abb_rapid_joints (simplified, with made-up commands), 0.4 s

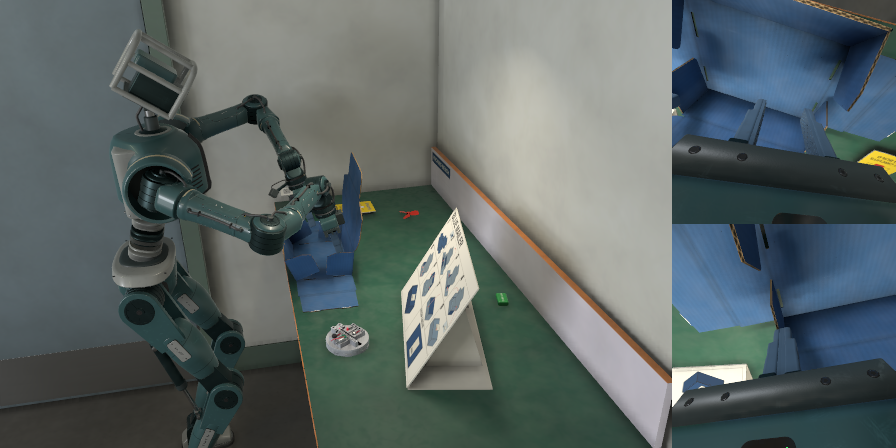R joints 70 31 -78 96 60 -87 64, 517 -120 97, 25 -1 -97, 3 100 -1, 0. L joints 100 29 -114 109 78 -58 82, 459 66 114, 24 -15 -96, 3 99 -15, 45. Torso joints 405. Base. Camera 292 -1763 944, 12 90 -42, 99 -16 -6
T_ROB_R: MoveAbsJ [70.0,31.3,-78.1,95.7,60.3,-86.9,63.7], v10, fine, tool0;
T_ROB_R: g_MoveTo 0.0;
T_ROB_L: MoveAbsJ [100.0,29.4,-114.5,108.6,78.5,-57.6,82.4], v10, fine, tool0;
T_ROB_L: g_MoveTo 45.4;
Set_torso [404.6];
Set_base [0.0,0.0,0.0];

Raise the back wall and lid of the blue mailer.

T_ROB_R: MoveAbsJ [69.4,31.2,-78.5,94.8,59.9,-85.9,63.2], v10, fine, tool0;
T_ROB_R: g_MoveTo 0.3;
T_ROB_L: MoveAbsJ [105.3,35.7,-120.1,118.1,72.0,-63.4,86.0], v200, fine, tool0;
T_ROB_L: g_MoveTo 64.4;
Set_torso [405.7];
Set_base [-0.1,0.0,0.0];
